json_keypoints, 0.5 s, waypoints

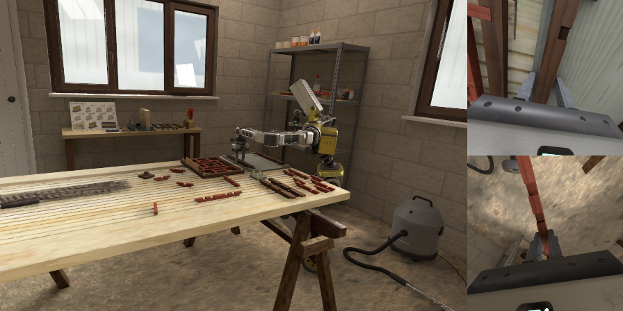R 180 -440 862, 0 0 -100, 97 24 0, 13. L 498 235 775, 0 0 -100, -70 -71 0, 40. Base. Camera 84 2100 1312, 23 -94 -25, -97 -25 6
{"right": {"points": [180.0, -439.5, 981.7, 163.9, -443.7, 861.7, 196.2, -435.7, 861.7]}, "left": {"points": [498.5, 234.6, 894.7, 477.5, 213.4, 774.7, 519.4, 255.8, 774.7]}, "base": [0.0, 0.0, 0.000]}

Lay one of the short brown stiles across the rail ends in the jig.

{"right": {"points": [180.1, -439.5, 981.8, 170.4, -442.1, 861.8, 189.8, -437.3, 861.8]}, "left": {"points": [471.9, 271.7, 949.1, 451.0, 250.4, 829.2, 492.9, 292.8, 829.1]}, "base": [0.1, 0.0, -0.001]}
